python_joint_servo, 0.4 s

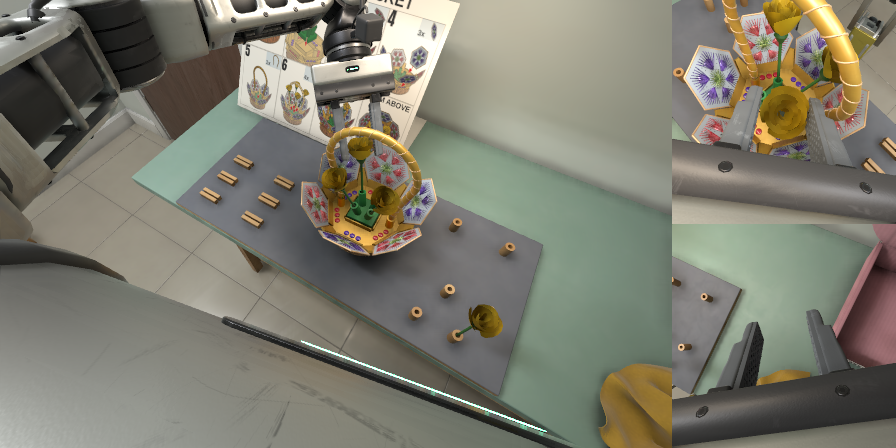R joints 82 108 -78 121 -78 58 -14, 369 -415 257, 52 24 -82, 42 -91 0, 40. L joints 76 26 -85 65 -55 101 -115, 419 89 166, -65 -38 -66, -44 89 -9, 39. Torso joints 428. Base. Head 19 60. Camera 103 21 504, 47 16 -87, 32 -95 0
right.servo_j([1.427, 1.894, -1.367, 2.114, -1.356, 1.007, -0.243])
right.gripper.move(0.040)
left.servo_j([1.329, 0.450, -1.476, 1.131, -0.962, 1.766, -2.005])
left.gripper.move(0.039)
torso.move(0.428)
base.move(0.000, 0.000, 0.000)
head.move(0.329, 1.051)

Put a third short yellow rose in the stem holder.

left.gripper.move(0.054)
head.move(0.330, 1.049)
